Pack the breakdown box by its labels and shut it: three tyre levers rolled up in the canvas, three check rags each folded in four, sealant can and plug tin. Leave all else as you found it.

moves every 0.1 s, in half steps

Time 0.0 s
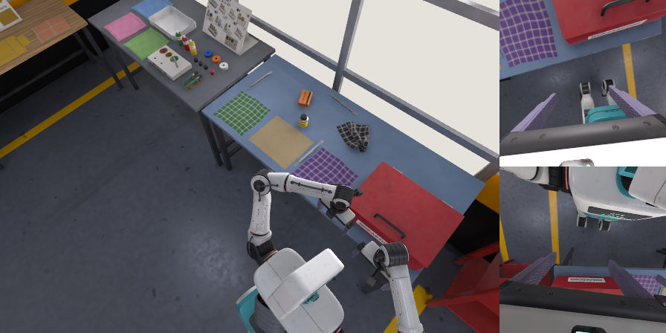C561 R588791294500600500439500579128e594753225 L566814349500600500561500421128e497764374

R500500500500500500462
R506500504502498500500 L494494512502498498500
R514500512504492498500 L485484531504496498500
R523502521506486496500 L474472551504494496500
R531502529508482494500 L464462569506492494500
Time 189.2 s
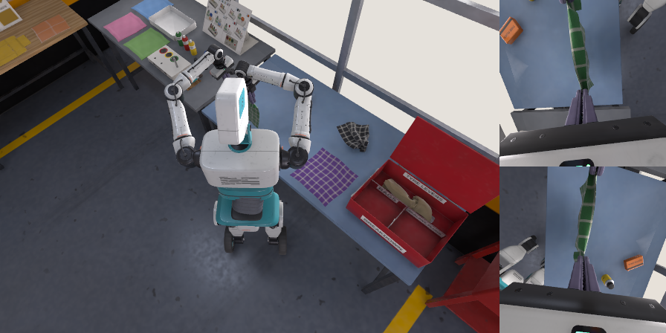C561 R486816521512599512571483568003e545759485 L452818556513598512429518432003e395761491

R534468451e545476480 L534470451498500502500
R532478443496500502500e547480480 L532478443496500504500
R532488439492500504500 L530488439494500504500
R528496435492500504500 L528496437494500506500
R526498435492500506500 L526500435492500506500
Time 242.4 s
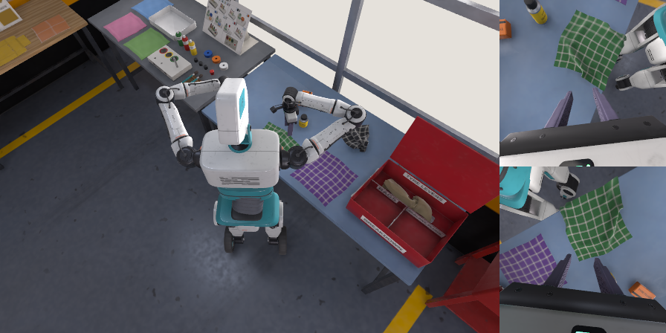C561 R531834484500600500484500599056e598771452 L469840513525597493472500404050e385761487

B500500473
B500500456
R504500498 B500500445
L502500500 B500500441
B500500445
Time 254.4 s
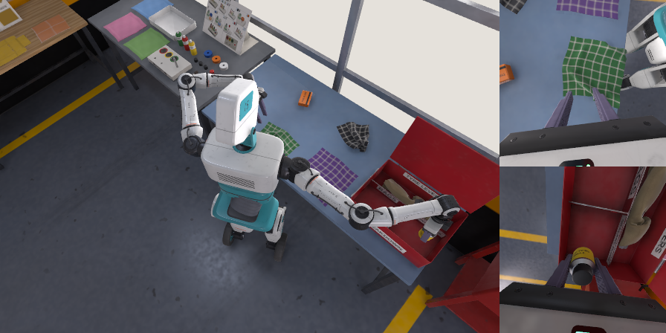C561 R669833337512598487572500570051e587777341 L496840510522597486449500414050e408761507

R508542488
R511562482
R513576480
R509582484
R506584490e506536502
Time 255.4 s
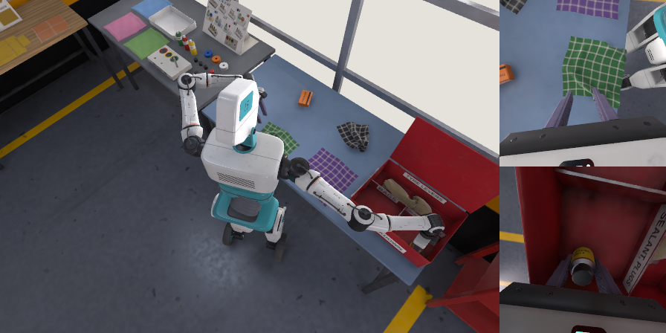C561 R672870332512598487572500570052e590791343 L496840510522597486449500414050e408761507

R498506500
hold
hold
R498506500500500500523
hold
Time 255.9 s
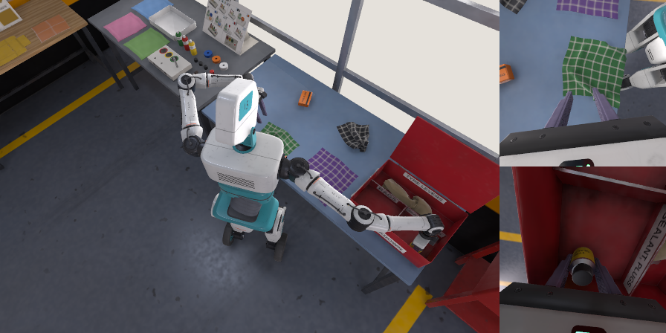C561 R672870332513598487572500570051e590791343 L496840510522597486449500414050e408761507

hold
hold
hold
hold
R500498500
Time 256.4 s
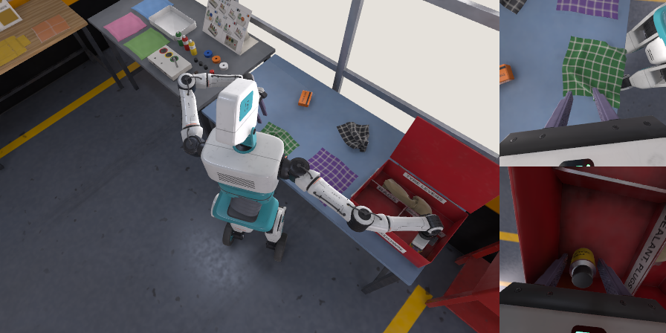C561 R672871332512598487572500570074e590791343 L496840510522597486449500414050e408761507

hold
hold
hold
R498476502
R496448506
R492424508e490472486
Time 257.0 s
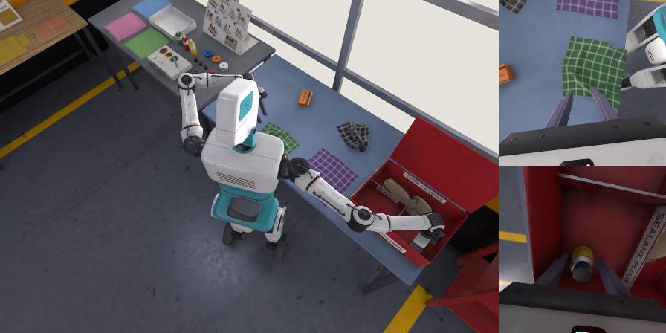C561 R672866332512598487572500570074e589789342 L496840510522597486449500414050e408761507

R490408514e488470488 Le500498500
R487404524
R483406535
R476416549
R470428561500498502500
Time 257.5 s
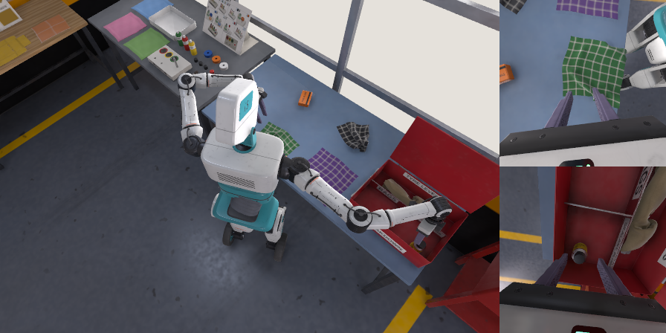C561 R667841340513598487571500570074e585779338 L496840510522597486449500414050e408761507

R460448573500494502500e484488489
R451468582500492500500
R445486586502490500500
R441494586502488502500
R441498586500488502500e494504494
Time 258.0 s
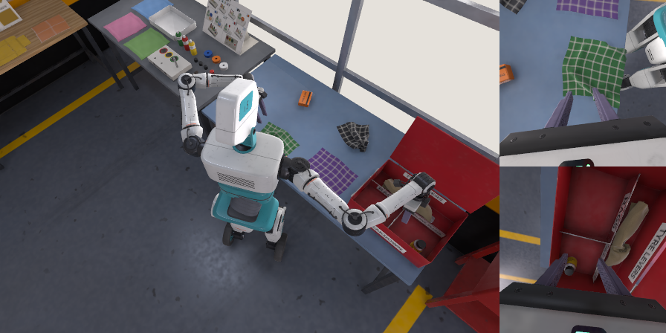C561 R654832362514598488565500576074e579776335 L496840510522597486449500414050e408761507

R441500588500488500500
R441500590502486500500
R441498588502486502500
R441498588500488502500e518504513
R441500588500488500500e525506519
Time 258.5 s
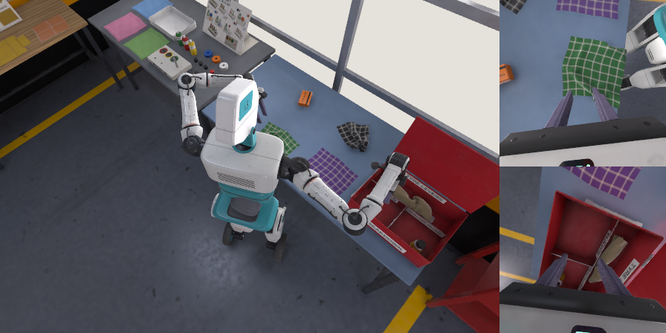C561 R638831386517598489556500583074e581776336 L496840510522597486449500414050e408761507

R443498588500486500500
R443498586500486502500e529482527
R443498588500486502500e535482535
R443500588500484500500e541496543
R445502588502480498500e546510553
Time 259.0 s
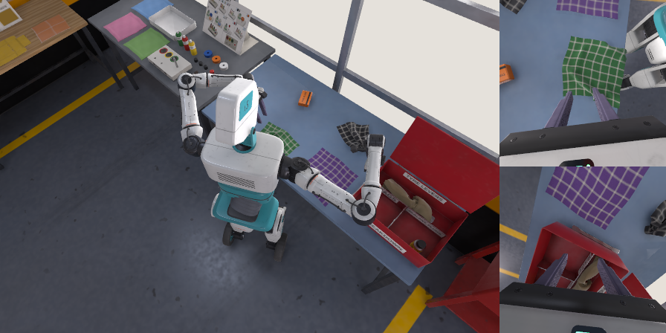C561 R623830410519598490544500590074e590774345 L496840510522597487449500414050e408761507

R447502590502476498500
R451502592502470498500
R457504585500470498500
R474504553500480498500
R491502518
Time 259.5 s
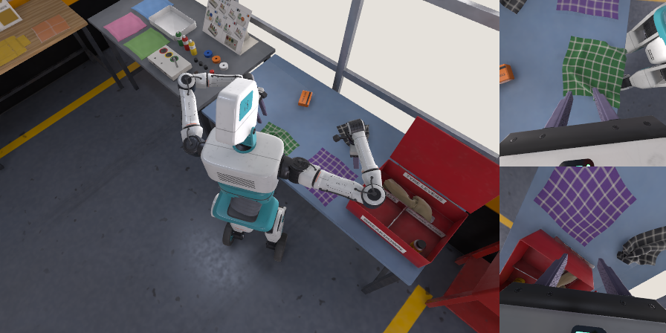C561 R611831432524597495522499598074e602779361 L496840510522597486449500414050e408761507

hold
hold
R500500500
hold
R489502520500492498500
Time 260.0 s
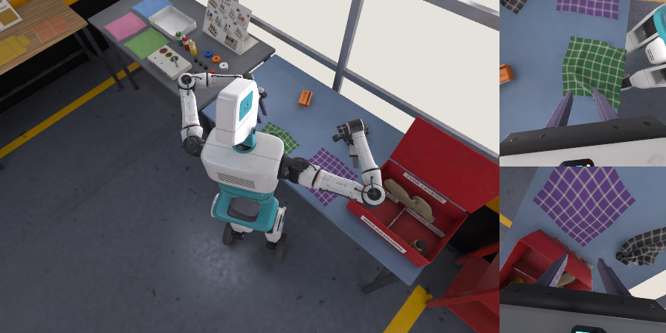C561 R611831432524597496522499598074e602779361 L496840510522597486449500414050e408761507

R470504559500478496500
R457504587500470496500
R451504594500468496500
R451504594502466494500
R451506594502466494500
